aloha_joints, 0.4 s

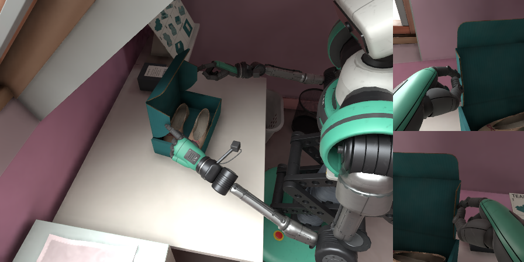R joints 1 26 -6 119 54 -16 2, 547 -139 850, 59 61 -53, 73 -11 68, 0, tips 33 78 94, 30 107 122, 6 40 64, -10 38 59, -22 37 55. L joints -2 23 -3 120 54 -17 -2, 540 152 846, 61 -58 -54, -72 -12 -68, 0, tips 32 -78 94, 30 -107 122, 5 -40 64, -10 -37 59, -22 -37 54. Torso joints 181. Base. Camera 299 611 1539, 22 -58 -78, -94 -34 -2
[-0.035, 0.398, -0.052, 2.101, 0.946, -0.292, -0.030, 0.00, 0.032, -0.078, 0.094, 0.030, -0.107, 0.122, 0.005, -0.040, 0.064, -0.010, -0.037, 0.059, -0.022, -0.037, 0.054, 0.020, 0.448, -0.107, 2.073, 0.941, -0.274, 0.036, 0.00, 0.033, 0.078, 0.094, 0.030, 0.107, 0.122, 0.006, 0.040, 0.064, -0.010, 0.038, 0.059, -0.022, 0.037, 0.055, 0.181, 0.000, 0.000, 0.000]

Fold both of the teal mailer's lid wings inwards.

[0.027, 0.720, -0.107, 2.015, 1.562, -0.157, -0.218, 0.00, 0.032, -0.078, 0.094, 0.030, -0.108, 0.121, 0.005, -0.039, 0.065, -0.010, -0.037, 0.059, -0.022, -0.037, 0.054, 0.089, 0.747, -0.186, 2.001, 1.550, -0.122, -0.162, 0.00, 0.033, 0.079, 0.094, 0.031, 0.109, 0.121, 0.006, 0.040, 0.064, -0.010, 0.038, 0.059, -0.022, 0.037, 0.055, 0.181, 0.000, 0.000, 0.000]
